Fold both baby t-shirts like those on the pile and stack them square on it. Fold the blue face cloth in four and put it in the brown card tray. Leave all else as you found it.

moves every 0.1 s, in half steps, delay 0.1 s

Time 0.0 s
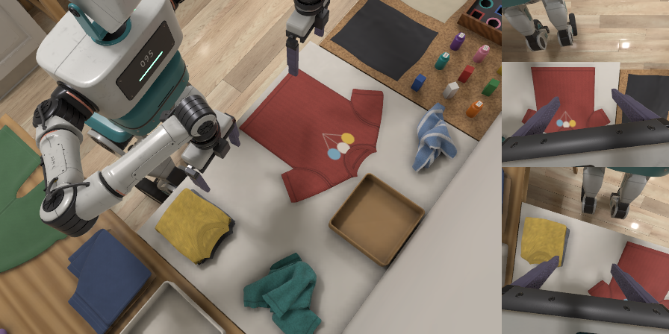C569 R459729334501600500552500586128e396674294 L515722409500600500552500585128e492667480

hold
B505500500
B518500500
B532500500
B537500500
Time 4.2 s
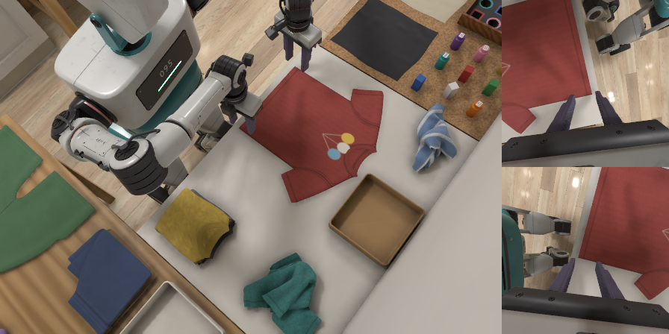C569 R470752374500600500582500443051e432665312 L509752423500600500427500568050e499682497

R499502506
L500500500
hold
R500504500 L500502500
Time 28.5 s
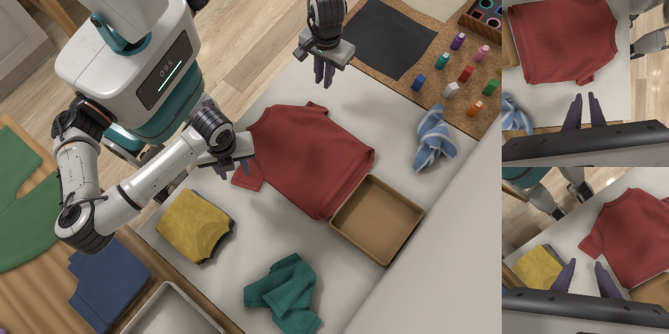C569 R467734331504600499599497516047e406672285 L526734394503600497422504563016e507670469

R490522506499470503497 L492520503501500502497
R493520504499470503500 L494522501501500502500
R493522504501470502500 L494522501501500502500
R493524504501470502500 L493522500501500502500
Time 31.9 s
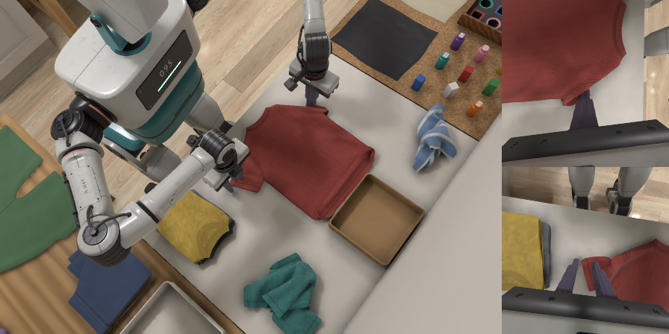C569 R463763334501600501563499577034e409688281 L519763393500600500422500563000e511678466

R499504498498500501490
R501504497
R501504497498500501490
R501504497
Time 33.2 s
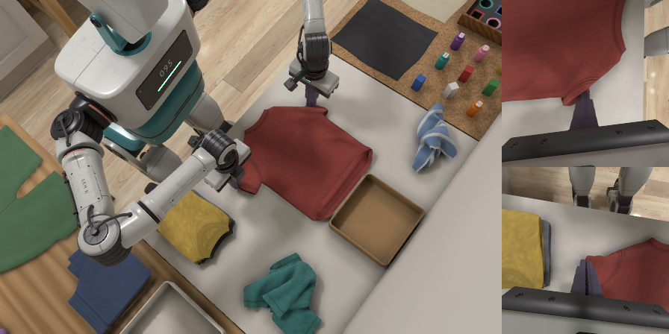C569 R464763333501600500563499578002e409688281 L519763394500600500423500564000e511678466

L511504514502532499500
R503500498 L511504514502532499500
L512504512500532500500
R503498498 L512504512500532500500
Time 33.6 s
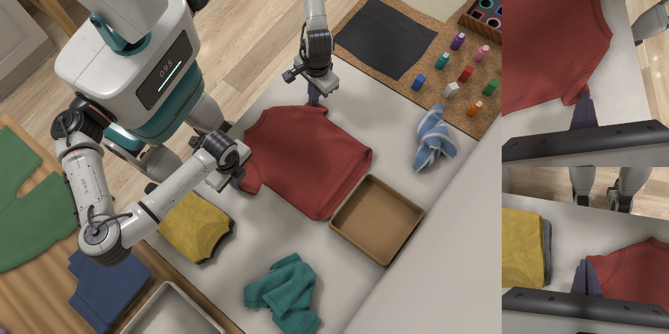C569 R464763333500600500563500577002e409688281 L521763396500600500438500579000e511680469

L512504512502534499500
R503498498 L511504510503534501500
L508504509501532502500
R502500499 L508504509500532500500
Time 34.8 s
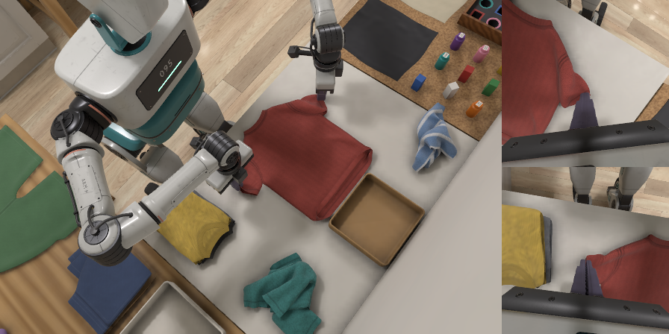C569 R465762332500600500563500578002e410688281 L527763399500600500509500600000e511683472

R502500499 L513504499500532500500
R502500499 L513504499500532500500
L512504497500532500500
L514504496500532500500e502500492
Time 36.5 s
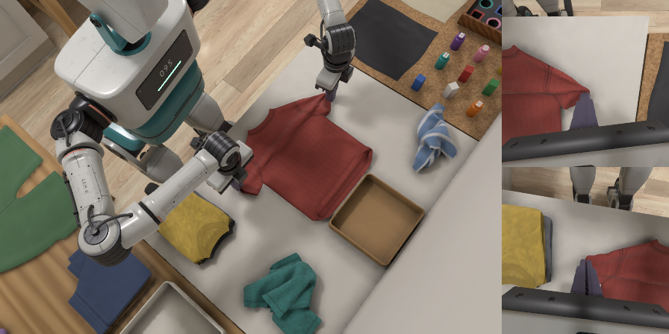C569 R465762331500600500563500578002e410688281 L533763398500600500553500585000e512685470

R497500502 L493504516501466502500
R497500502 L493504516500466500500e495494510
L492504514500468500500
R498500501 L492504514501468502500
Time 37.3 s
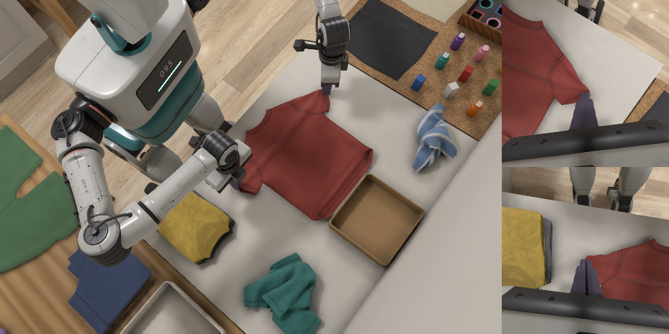C569 R464762332500600500563500578002e409688281 L531763404500600499504501600000e511684476

R499500503 L488504512501466502500
R499500503 L488504512501468502500
R498500501 L488504512501468502500
R497500502 L488504512501468502500e495492510
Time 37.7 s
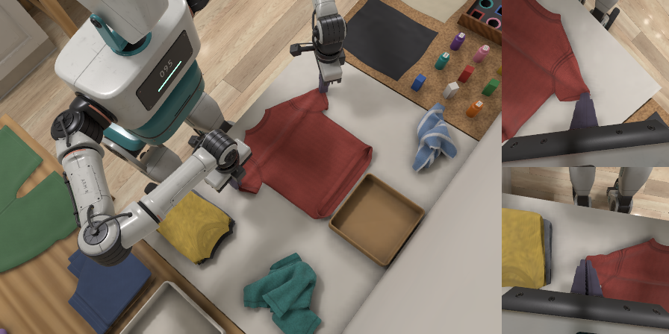C569 R464762333500600500563500577002e409688281 L528763406500600500479500598000e510684478

L488504512500468500500
R498502501 L488504512500468500500
R498502501 L490504511501470502500
L494504509501480502500
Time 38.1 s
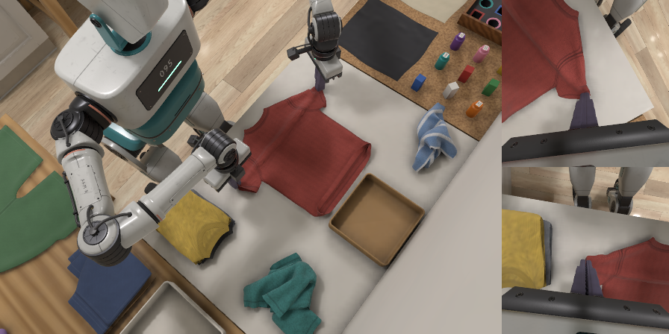C569 R463762333500600500563500578002e409688281 L526763408500600499457501590000e509683480

L496504505
hold
hold
hold
L499476503
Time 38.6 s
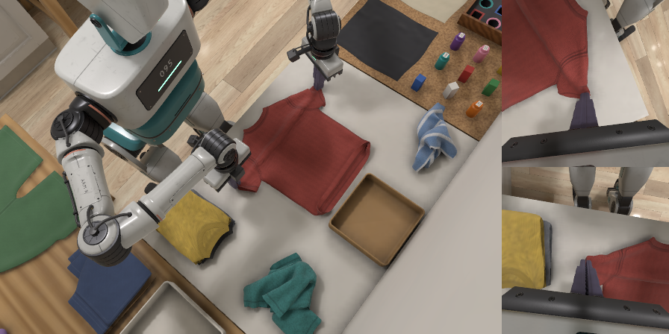C569 R463762333500600500563500578002e409688281 L525763409500600499449501586000e508683481

L500448500
L504442495
L506452494500498500510
R500500500499500498500 L508466490499486498507
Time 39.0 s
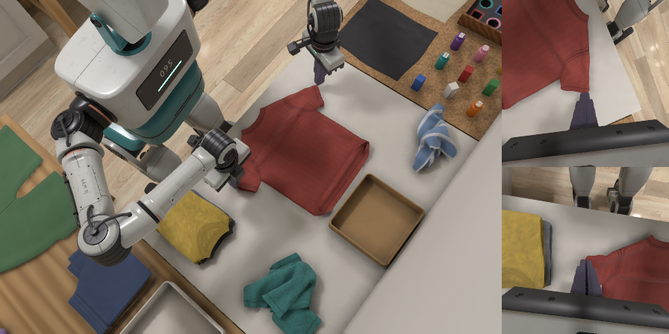C569 R463762333500600500563500578002e409688281 L526754408500600500449500586000e507681481

L507476484496474498508
R500500500498500497500 L509482476494468499500e499482487
R500500500496500498500 L511484465494466499503
R500500500496500498500 L510484456493468497500
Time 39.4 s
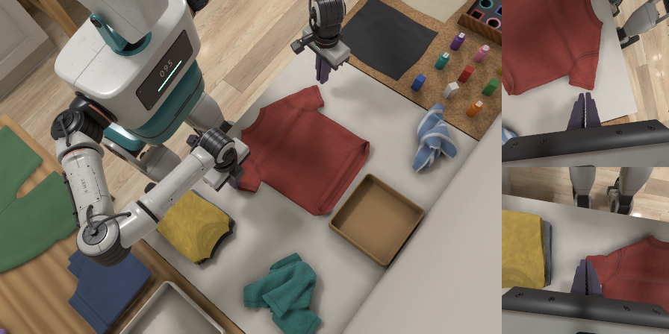C569 R463762333502600499563500578002e409688281 L527748405501600497435503576004e507677479

R500500500498500497500 L511486449493468497504
R500500500498500497500 L509488443493468497500
R500500500498500497500 L509488438493468497504
R500500500498500497500 L510488433492468498500
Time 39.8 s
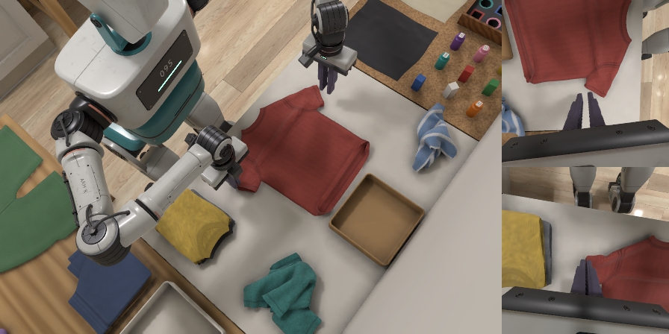C569 R463762333504600497563500578002e409687281 L530745394504600493418507557013e509674471

R500500500498500497500 L508490429492468498503
R500500500498500497500 L507492428493468497500
R500500500498500497500 L506492426494468499503
R500498500498502497500 L505492424493468497500e495484435
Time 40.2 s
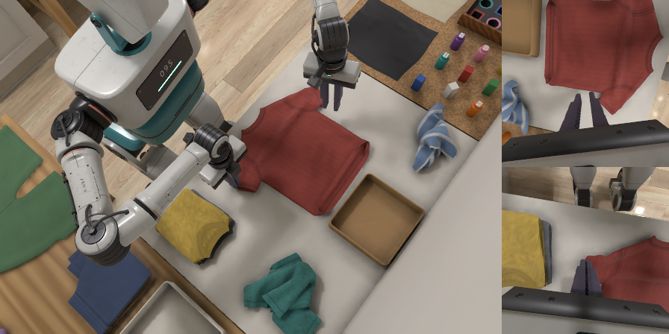C569 R463762333507600495563500578002e409687281 L531743378508599490407511535020e510672458

R500498500498500497500 L503494425493468497504e491484435
R500500500498500497500 L501494429493468497500
R500500500498500497500 L497496431493468497503
R500498500496500498500 L495498435492468498500
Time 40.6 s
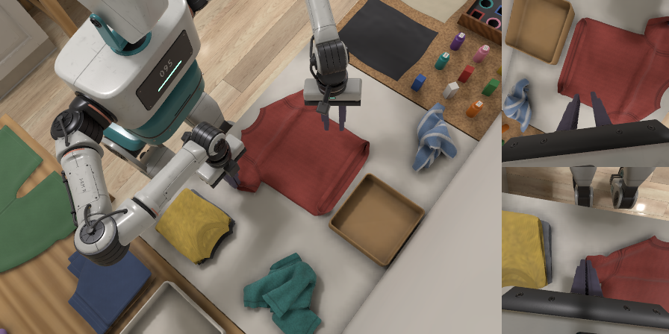C569 R463761333509599493563500578002e409686281 L532741364511599489402513514027e508669443

R500498500496500498500 L491500440492468498500
R500500500498500497500 L488502442492466498500
R500500500498500497500 L486502443490466499503
R500500500497500495500 L484506444489468502500
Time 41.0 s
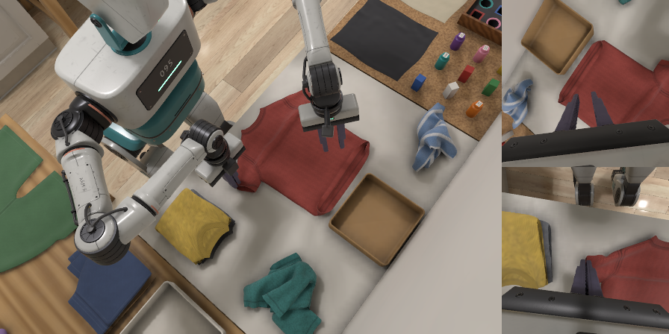C569 R463761333511599491563500578002e409686281 L530741348516598487402514484030e505669431

R501500502497500495500 L481512443489468502500
R500500500498500497500 L480516442489468502500
R500498500498500497500 L478516441489468502504
R500498500495500496500 L476520442489468502500
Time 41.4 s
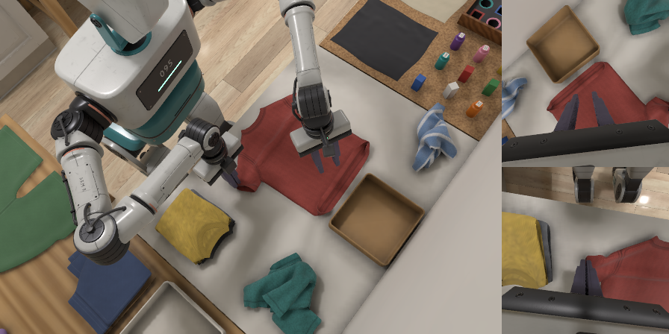C569 R463761333515598488563500578002e409685282 L526743336518597484409510460033e502670420

R500500500495500496500 L475522440489468502500
R500500500497500495500e499490503 L472524440491468501500
R500500500498500497500 L469526439491468501503
R500498500498500497500 L468528440489468502500
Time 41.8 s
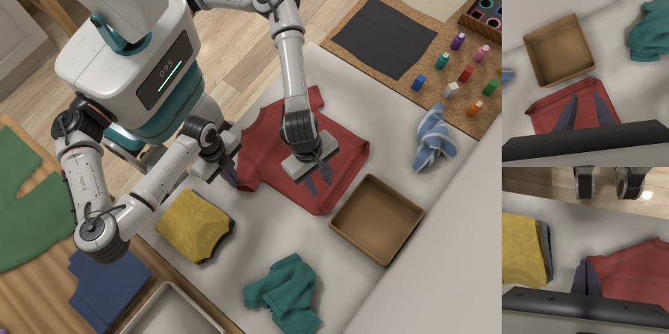C569 R463761333518597485563500578002e409684282 L520748322521596482422505438037e496674409

R500500500498500497500 L471526445489470502500
R500500500498500497500 L482516467494480501500
L493504488
L500500500
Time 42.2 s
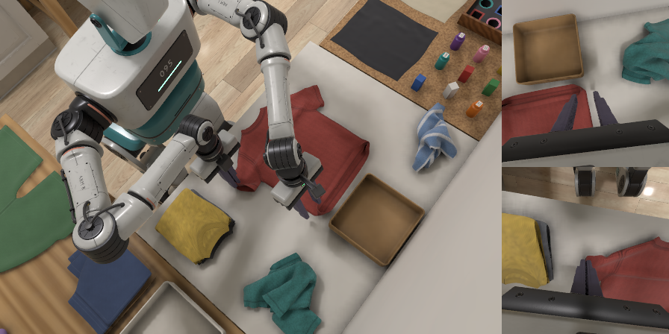C569 R463761333520597484563500578002e409683282 L515753312524595481436500423040e489679398

hold
hold
hold
L493508516501500502487
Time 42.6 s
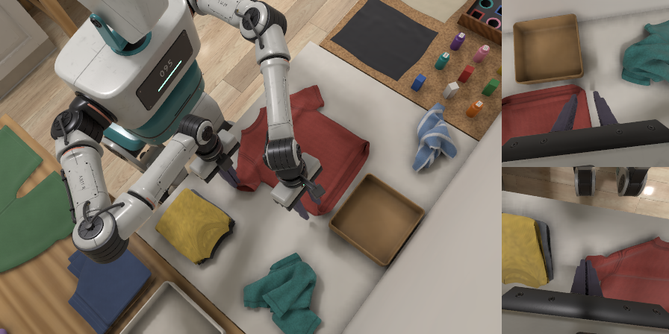C569 R463761333520597484563500578002e409683282 L514753311524595481437500422040e489679398

L489518532502500503473e516484523
L491520531503500505500e512486519
L496518524505500504460e509500511
L500518514505500504500e508510502
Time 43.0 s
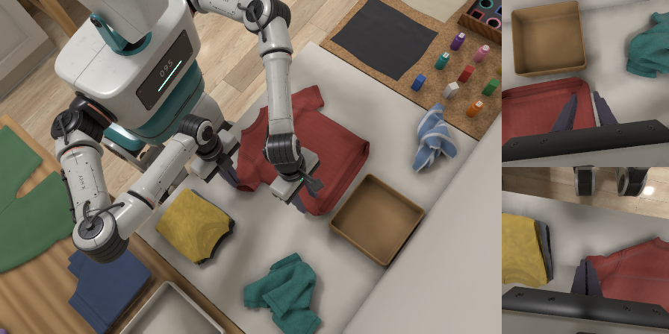C569 R463761333520597484563500578002e409683282 L513757317521596482437500422032e492676402

L501518506503500505500e505514497
L508516497502500503500
L514516489
L518510484
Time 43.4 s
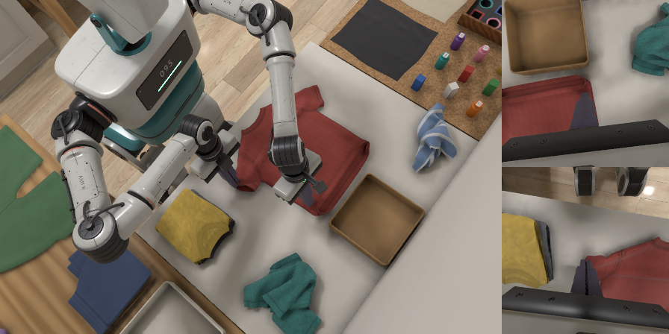C569 R463761333520597484563500578002e409683282 L514760318519597485437500422000e493679402

L522502482
L523500481
L525500480
L522500479
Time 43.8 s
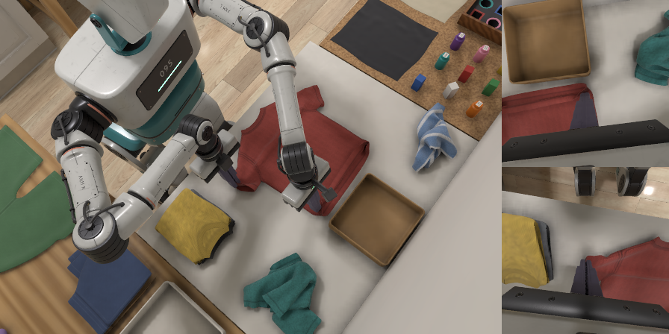C569 R463761333520597484563500578002e409683282 L519761314519597485437500422000e491684397

L522500482
L516500488
L509500492
L506500494
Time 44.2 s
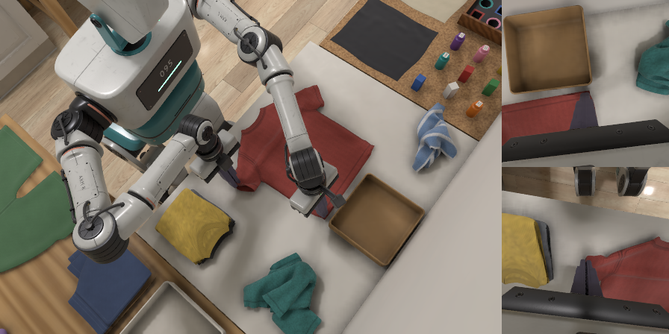C569 R463761333520597484563500578002e409683282 L523761311519597485437500422000e487690392

Le503514501
Le508518502
L501498502500500500500
Le508516502
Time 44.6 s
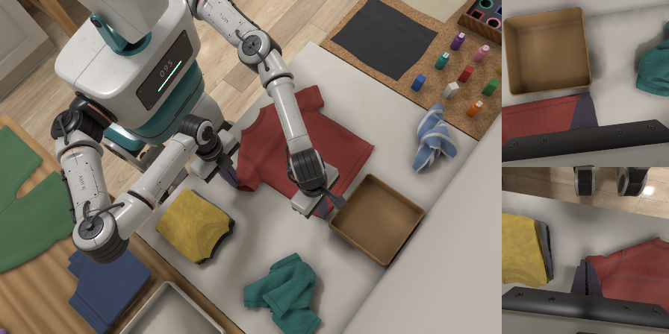C569 R464761333520597484563500578002e409683282 L523762310519597485437500422000e486694391

L500498500500500500510
L496494498
L491482496500500500520
L483470496
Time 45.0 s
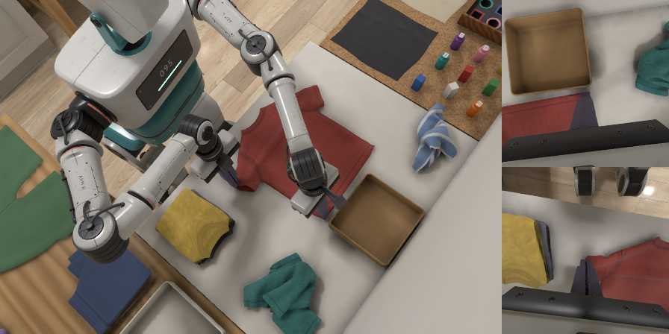C569 R463761333520597484563500578002e409683282 L523760310519597485437500422000e487695392

L482466497
L487478498
hold
hold
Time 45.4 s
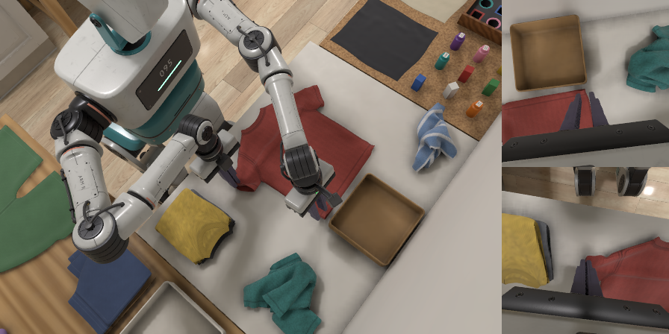C569 R463761333520597484563500578002e409683282 L520755309519597485437500422020e487692392

L500500500
L500500500500500500506
L500506500
L501514502500500500512
L501516502
L499514503500500500506
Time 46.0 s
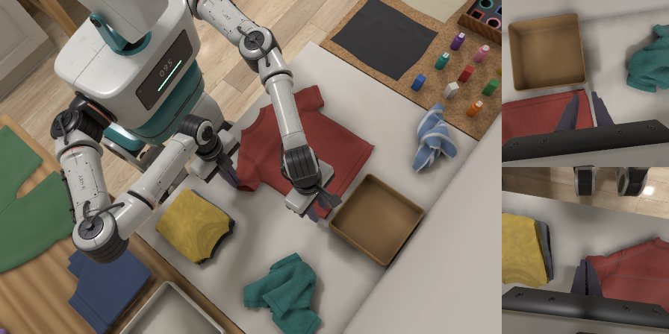C569 R463761333520597484563500578002e409683282 L520756309519597485437500422032e487692392

L498514501
L500516500
L500516500
L500514500
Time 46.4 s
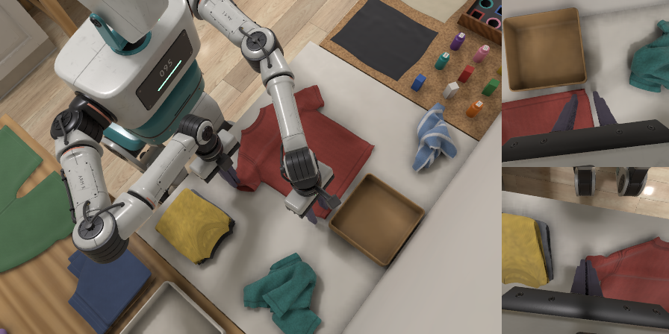C569 R463761333520597484563500578002e409683282 L520759310519597485437500422038e488694393

L500512500
L500510500
L500506500
hold
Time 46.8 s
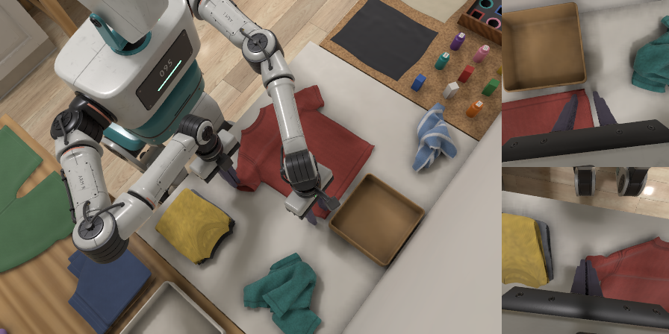C569 R463761333520597484563500578002e409683282 L520762310519597485437500422038e488695393

hold
L501502502500500500494
L504502502500500500487
L505502504
L503502505500500500493e509508506
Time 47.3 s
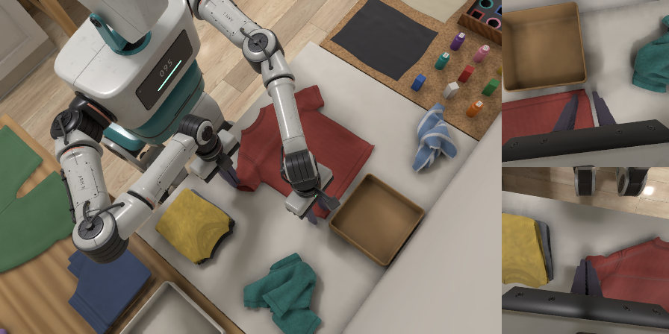C569 R463761333520597484563500578002e409683282 L520762310519597485437500422026e489695393

L506502506
L506502506500500500494
L506502506
L506502506500500500494
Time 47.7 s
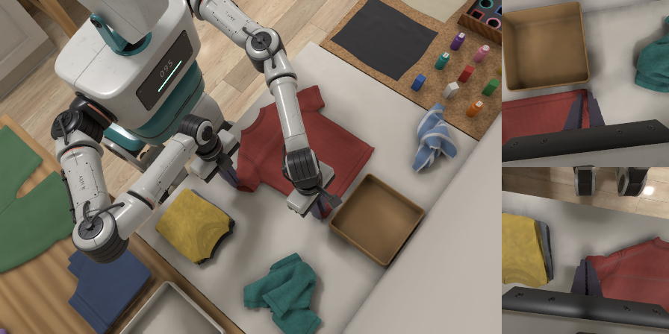C569 R463761333520597484563500578002e409683282 L521762311519597485437500422013e490696394

L506502506500500500494
L504502507500500500495
L503502505
hold
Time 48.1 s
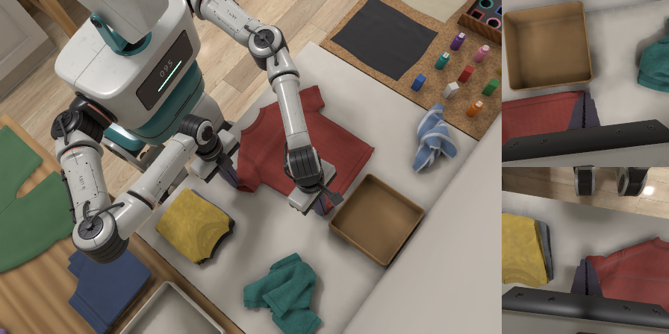C569 R463761333520597484563500578002e409683282 L522762312519597485437500422002e492696396

hold
R504480507 L504496502
R511458514499500498500 L504488502
R517452520496500498500 L505484504
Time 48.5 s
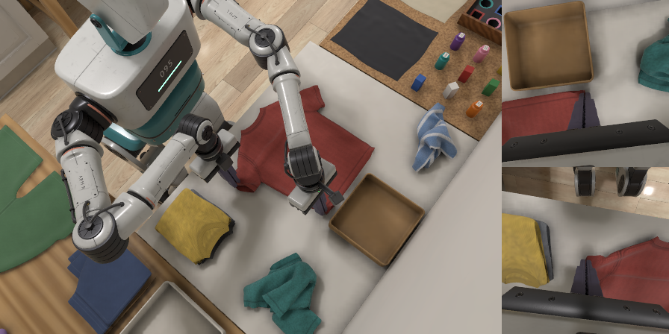C569 R464759334521597484563500578002e409683283 L522762313519597485437500422002e492695396

R519458523 L503484505
R520462525499500498500 L504486507
R522464529498500497500 L506488506
R527468533 L507490507
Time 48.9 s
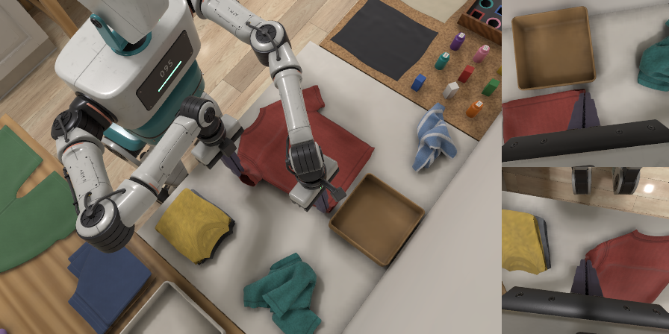C569 R468750339522596482563500578002e414677287 L523759314519597485437500422002e493694397

R530470538498500497500 L509490511
R535472544497500495500 L510490513
R538474547497500495500 L509490511
R538480547498500497500e538480547 L510492513
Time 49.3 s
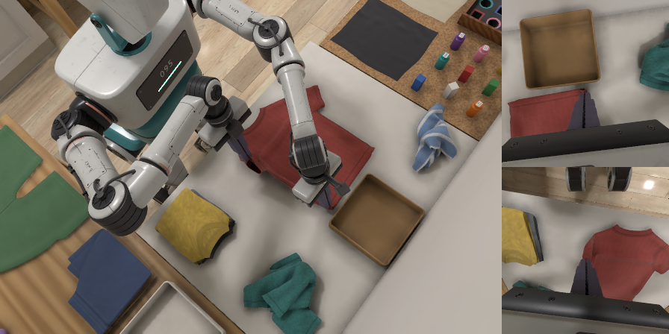C569 R474743347524595480563500578002e422673295 L525756316519597485437500422002e495692399

R535488544498500497500e535484544 L510494513
R532498541498500497500e532492541 L509498511
R532504537500500496500 L508502509
R529510536 L507504507
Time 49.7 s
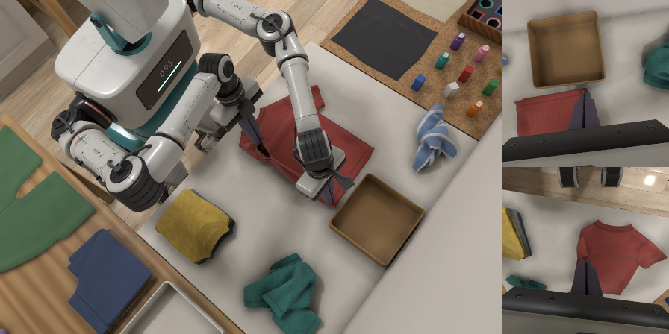C569 R482740357526594478563501577002e430669305 L527755319519597485437500422002e497691402

R528516534499500498500 L505504509
R527520533498500497500 L506504510
R526524531 L508504509
R523526530 L507506507
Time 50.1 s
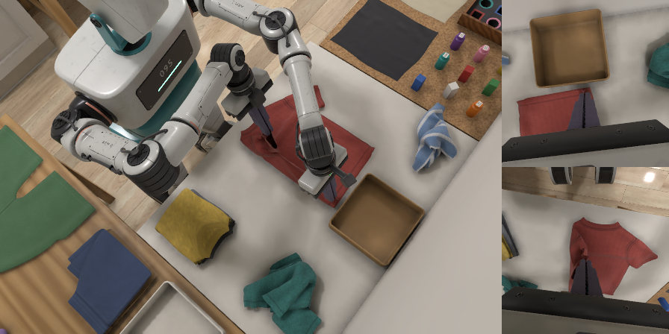C569 R489743364528593477563500577002e437671313 L529756321519597485437500422002e499691404

R523528530499500498500 L507508507
R522532529 L508508509
R523538526 L508508509
R520546525 L507512507
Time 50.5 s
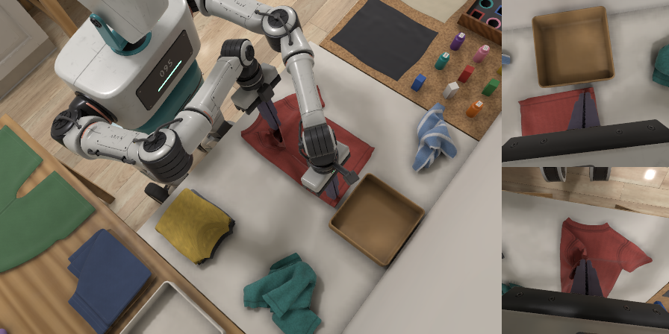C569 R494749371528593476564501577002e442674321 L530757322519597485437500422002e500692406

R519548523 L506514506
R511530514 L503508505
hold
R500500500
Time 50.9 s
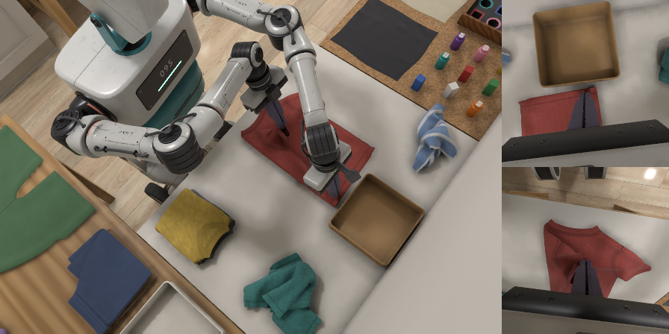C569 R498758375528593476563501577002e446679326 L531760324519597485437500422002e501693407

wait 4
R500500500500500500510 L500500500500500500510
R500500500500500500507 L500500500500500500507
hold
hold
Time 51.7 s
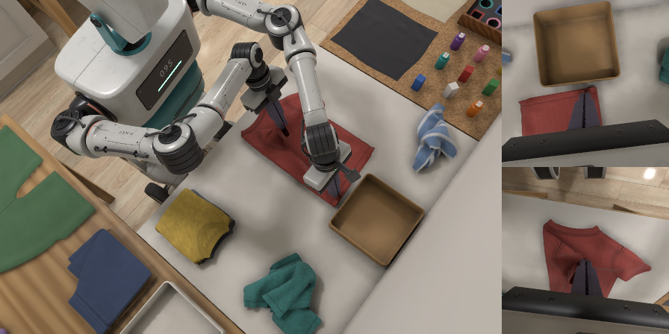C569 R498758375529593476563500577002e446679326 L531760324519597485437500422002e502693407

hold
L500500500500500500497
hold
L500500500500500500506
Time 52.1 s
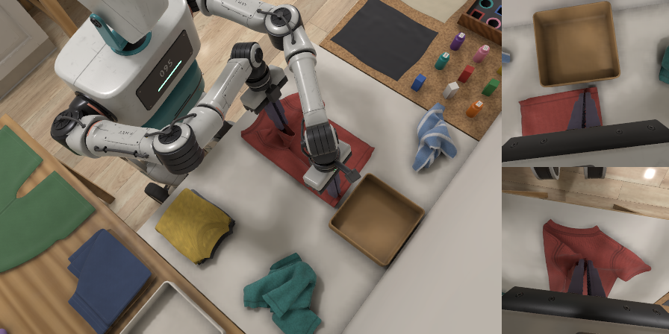C569 R498758375529593476563500577008e446679326 L531760324519597485437500422003e502693407

hold
hold
hold
L500500500500500500497
hold
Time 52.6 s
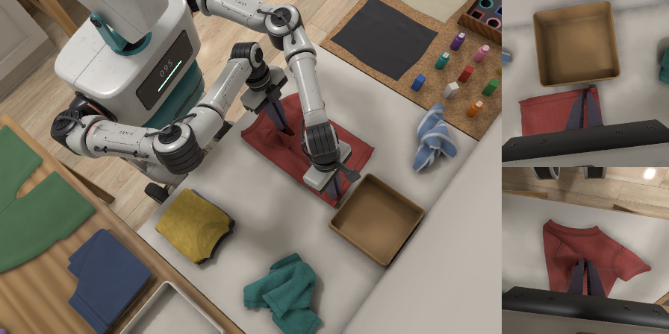C569 R498758375529593476563500577008e446679326 L531760324519597485437500422009e502693407

hold
hold
L500500500500500500506
hold
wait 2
